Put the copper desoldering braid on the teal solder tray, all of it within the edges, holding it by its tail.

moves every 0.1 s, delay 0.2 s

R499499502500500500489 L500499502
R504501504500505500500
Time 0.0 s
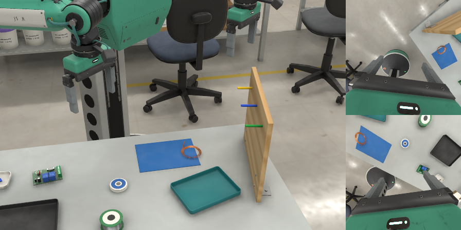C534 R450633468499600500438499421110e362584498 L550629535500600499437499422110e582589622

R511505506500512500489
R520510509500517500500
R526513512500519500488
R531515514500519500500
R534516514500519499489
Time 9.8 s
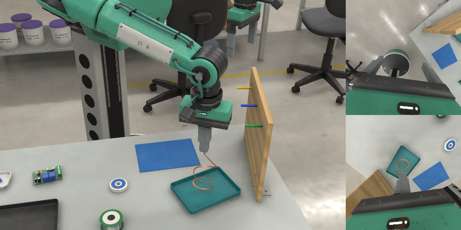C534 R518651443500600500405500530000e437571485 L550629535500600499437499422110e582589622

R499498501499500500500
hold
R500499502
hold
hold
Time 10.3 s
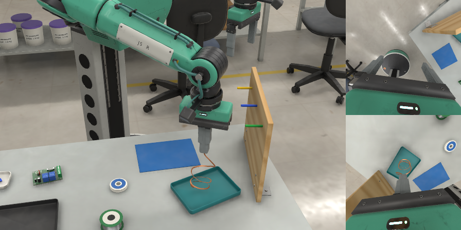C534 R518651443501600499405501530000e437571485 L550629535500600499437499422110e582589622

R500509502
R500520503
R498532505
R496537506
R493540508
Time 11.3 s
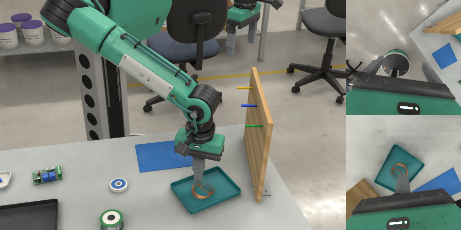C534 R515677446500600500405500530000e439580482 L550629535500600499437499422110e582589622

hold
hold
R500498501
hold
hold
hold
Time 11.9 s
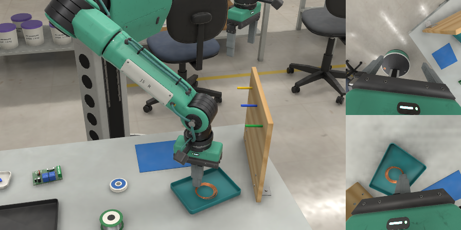C534 R515682447500600500405500530000e441580482 L550629535500600499437499422110e582588622

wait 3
R500498502500500501526
R500497502
R500489502
R499479502
R497467505
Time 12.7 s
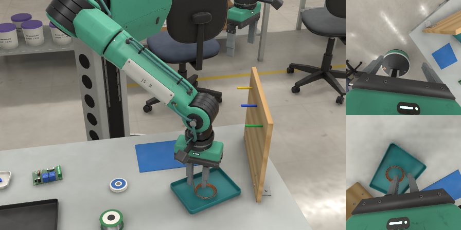C534 R515682447499600500405499530026e442580482 L550629535500600499437499422110e582588622

R495459509
R492455514
R488458517
R488466516
R491474513501500500500
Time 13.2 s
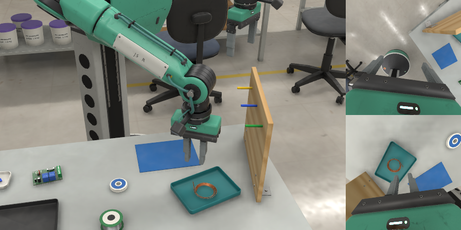C534 R512663451500600499405500530026e435571484 L550629535500600499437499422110e582588622

R495486508
R499495504
hold
hold
hold
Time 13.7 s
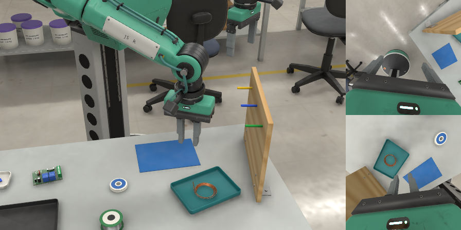C534 R509655455500600500405500530026e428565486 L550629535500600499437499422110e582588622

hold
hold
hold
hold
hold
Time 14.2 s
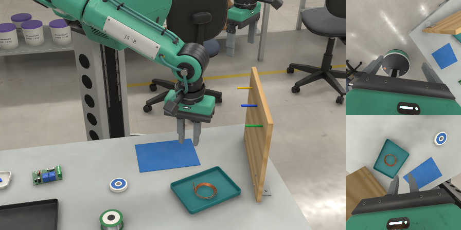C534 R509655455500600500405500530026e428565486 L550629535500600499437499422110e582588622

hold
hold
hold
hold
hold
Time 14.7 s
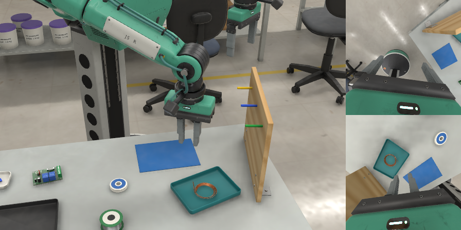C534 R509655455500600500405499530026e428565486 L550629535500600499437499422110e582588622

done
